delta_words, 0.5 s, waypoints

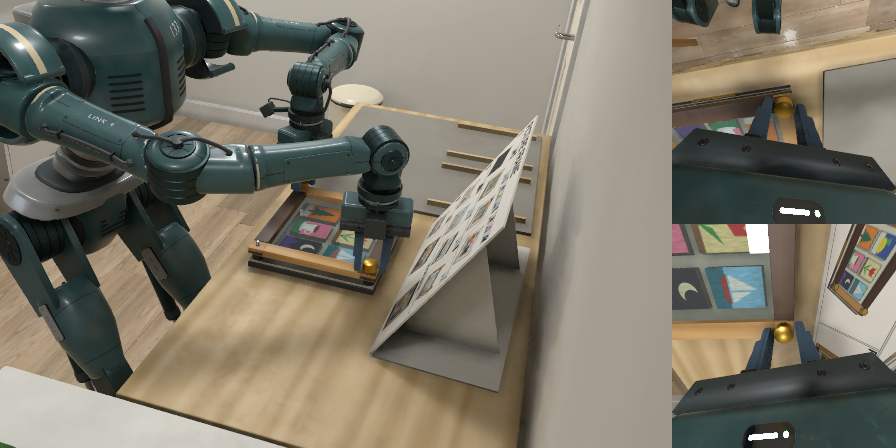R 103 648 985, 0 100 4, 100 1 -10, 31. L -19 647 1263, 1 100 0, 64 -1 77, 31. Base. Camera 1504, 4 51 86, 100 -7 0

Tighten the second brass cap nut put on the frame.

R up 1 away 1 ccw 69 tipright 3 L left 1 ccw 68 B500500500
